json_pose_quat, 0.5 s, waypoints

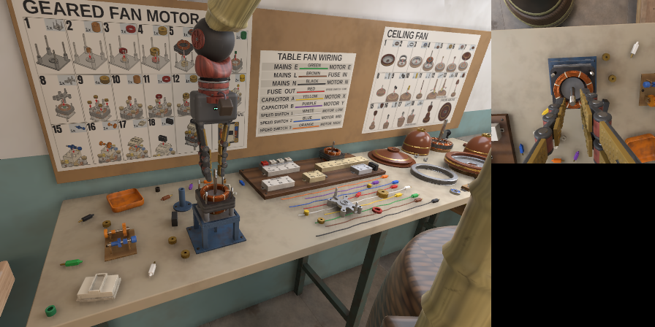R 402 437 185, 1 1 -100, -42 91 0, 22. Camera -174 368 459, 91 -1 -41, 1 -100 4
{"arm": {"position": [0.402, 0.437, 0.185], "rotation": [0.005, -0.214, 0.977, 0.002], "gripper": 0.022}}

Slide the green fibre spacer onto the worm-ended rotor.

{"arm": {"position": [0.402, 0.437, 0.215], "rotation": [0.001, -0.220, 0.975, 0.000]}}
